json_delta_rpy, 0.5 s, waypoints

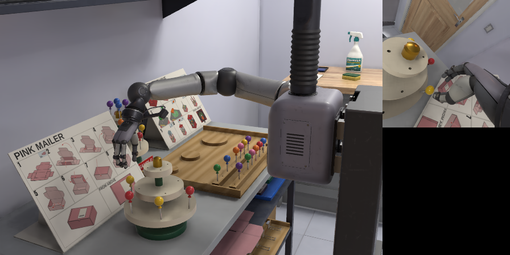R 517 91 192, -4 2 -100, 5 100 2, 38, tips 13 14 105, 20 65 106, 5 64 105, -8 35 51. Base. Camera -163 1025 676, 43 -84 -32, -90 -44 -3

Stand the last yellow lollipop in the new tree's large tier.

{"arm": {"position": {"x": -0.4, "y": 0.5, "z": 48.7}, "grip": 0.48, "thumb": {"thumb_x": 0.2, "thumb_y": 0.2, "thumb_z": 0.1}, "index": {"index_x": 0.1, "index_y": 0.9, "index_z": -0.1}, "middle": {"middle_x": 0.0, "middle_y": 1.0, "middle_z": 0.0}, "ring": {"ring_x": 0.0, "ring_y": -1.0, "ring_z": 4.0}}}
